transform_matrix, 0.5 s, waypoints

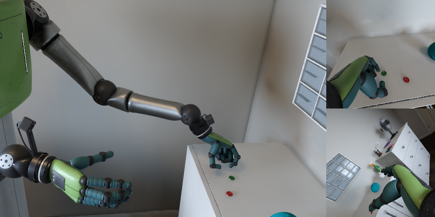R 474 -234 243, 83 55 -7, 55 -83 -3, 96, tips 15 -12 123, 21 106 124, 4 106 125, -13 107 122, -28 104 102. L 760 113 29, 21 -51 -83, -90 -44 4, 18, tips 17 -23 106, 17 -69 107, 6 -44 75, -10 -40 66, -22 -39 59. Camera 615 -766 674, -8 89 -45, 99 13 7
right matrix: 0.073 0.550 0.832 0.474 0.015 -0.835 0.551 -0.234 0.997 -0.028 -0.069 0.243; gripper: 0.096; thumb: 0.015 -0.012 0.123; index: 0.021 0.106 0.124; middle: 0.004 0.106 0.125; ring: -0.013 0.107 0.122; little: -0.028 0.104 0.102
left matrix: 0.386 -0.898 0.212 0.760 -0.741 -0.439 -0.509 0.113 0.550 0.040 -0.834 0.029; gripper: 0.018; thumb: 0.017 -0.023 0.106; index: 0.017 -0.069 0.107; middle: 0.006 -0.044 0.075; ring: -0.010 -0.040 0.066; little: -0.022 -0.039 0.059

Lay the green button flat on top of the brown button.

left matrix: 0.376 -0.899 0.226 0.767 -0.758 -0.438 -0.484 0.124 0.534 0.011 -0.846 0.024; gripper: 0.016; thumb: 0.017 -0.025 0.106; middle: 0.006 -0.043 0.075; ring: -0.011 -0.040 0.066
